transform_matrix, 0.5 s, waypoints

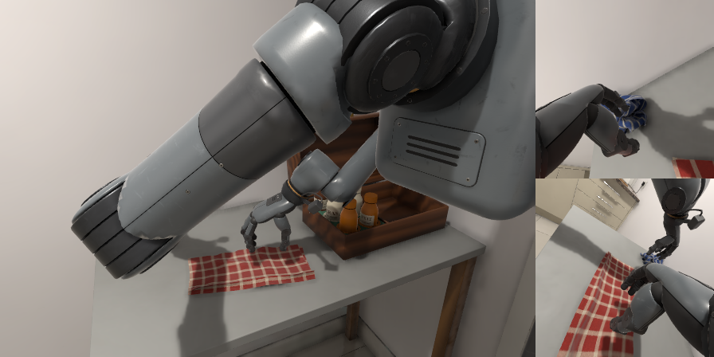R 435 97 72, 6 -1 -100, 61 79 3, 56, tips 17 11 124, 27 83 125, 6 83 125, -16 84 121. L 650 274 90, 7 -2 -100, -100 -1 -7, 56, tips 17 -11 123, 27 -83 125, 6 -83 124, -16 -83 121. Camera -134 461 537, 77 -50 -40, -56 -83 -3
right matrix: -0.789 0.612 0.060 0.435 0.613 0.790 -0.006 0.097 -0.051 0.032 -0.998 0.072; gripper: 0.056; thumb: 0.017 0.011 0.124; index: 0.027 0.083 0.125; middle: 0.006 0.083 0.125; ring: -0.016 0.084 0.121
left matrix: 0.006 -0.997 0.074 0.650 -1.000 -0.008 -0.025 0.274 0.026 -0.074 -0.997 0.090; gripper: 0.056; thumb: 0.017 -0.011 0.123; index: 0.027 -0.083 0.125; middle: 0.006 -0.083 0.124; ring: -0.016 -0.083 0.121

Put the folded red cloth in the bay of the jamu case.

right matrix: -0.902 0.432 -0.004 0.450 0.432 0.902 -0.014 0.107 -0.002 -0.015 -1.000 0.073; thumb: 0.016 0.010 0.123; index: 0.027 0.084 0.125; middle: 0.006 0.083 0.124
left matrix: 0.077 -0.997 0.001 0.680 -0.997 -0.077 -0.010 0.273 0.010 0.000 -1.000 0.094; index: 0.027 -0.084 0.124
